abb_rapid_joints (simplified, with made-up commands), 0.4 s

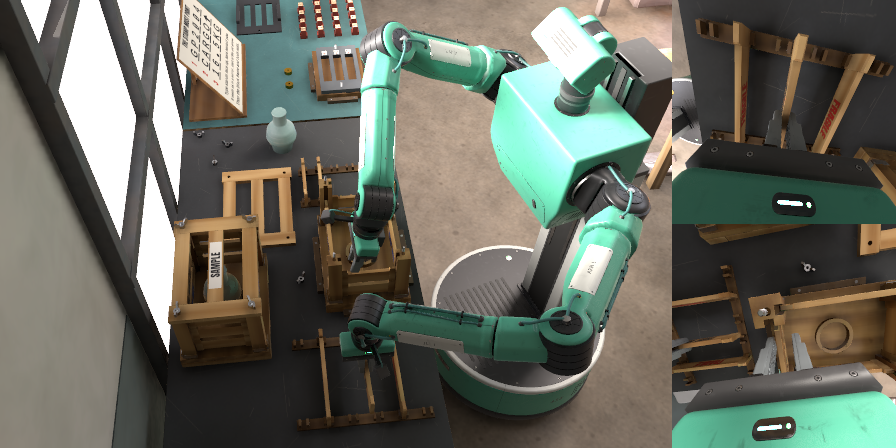R joints 122 -1 -123 84 -64 64 85, 619 68 156, 20 -5 -98, -23 -97 0, 24. L joints 101 42 -109 83 99 -79 -65, 680 290 78, 1 0 -100, 97 -25 1, 8. Torso joints 542. Base. Camera 980 956 1472, -21 -60 -77, -93 36 -2
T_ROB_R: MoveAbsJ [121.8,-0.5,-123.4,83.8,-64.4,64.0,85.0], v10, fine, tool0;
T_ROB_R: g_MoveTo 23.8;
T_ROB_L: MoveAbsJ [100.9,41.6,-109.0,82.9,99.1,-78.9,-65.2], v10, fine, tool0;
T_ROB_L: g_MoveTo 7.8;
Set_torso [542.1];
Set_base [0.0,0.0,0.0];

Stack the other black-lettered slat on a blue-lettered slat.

T_ROB_R: MoveAbsJ [126.6,12.6,-122.1,94.6,-67.0,63.8,70.3], v300, fine, tool0;
T_ROB_R: g_MoveTo 27.8;
T_ROB_L: MoveAbsJ [108.1,40.6,-106.8,89.0,103.3,-85.2,-58.5], v300, fine, tool0;
T_ROB_L: g_MoveTo 0.0;
Set_base [-0.1,0.1,0.0];
